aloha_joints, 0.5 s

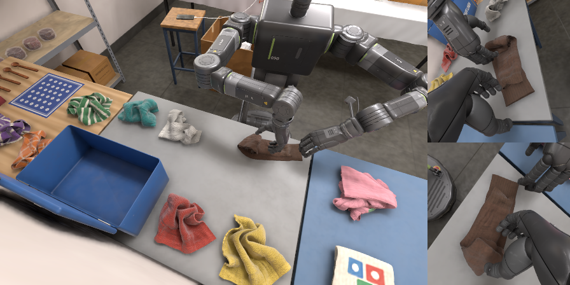R joints 100 13 -84 83 90 -93 -10, 486 -21 862, -10 -56 -83, 14 81 -56, 62, tips 15 9 125, 22 86 125, 4 85 125, -12 86 122, -27 89 109. L joints 89 56 -77 107 102 -62 -28, 478 160 851, 0 0 -100, -26 97 0, 55, tips 14 -12 125, 21 -82 125, 4 -82 126, -13 -82 122, -28 -85 109. Torso joints 180. Base. Camera 964 -108 1514, -53 -14 -84, -25 97 0
[1.547, 0.972, -1.336, 1.868, 1.774, -1.091, -0.485, 0.57, 0.014, -0.012, 0.125, 0.021, -0.082, 0.125, 0.004, -0.082, 0.126, -0.013, -0.082, 0.122, -0.028, -0.085, 0.109, 1.740, 0.229, -1.471, 1.453, 1.568, -1.624, -0.178, 0.65, 0.015, 0.009, 0.125, 0.022, 0.086, 0.125, 0.004, 0.085, 0.125, -0.012, 0.086, 0.122, -0.027, 0.089, 0.109, 0.180, 0.000, 0.000, 0.000]

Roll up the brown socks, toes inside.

[1.547, 0.973, -1.335, 1.868, 1.774, -1.091, -0.486, 0.58, 0.015, -0.011, 0.125, 0.021, -0.082, 0.125, 0.004, -0.082, 0.126, -0.012, -0.083, 0.122, -0.028, -0.085, 0.109, 1.638, 0.464, -1.323, 1.663, 1.585, -1.412, -0.231, 1.00, 0.015, -0.011, 0.124, 0.021, 0.103, 0.125, 0.004, 0.105, 0.125, -0.013, 0.105, 0.122, -0.028, 0.102, 0.103, 0.180, 0.000, 0.000, 0.000]
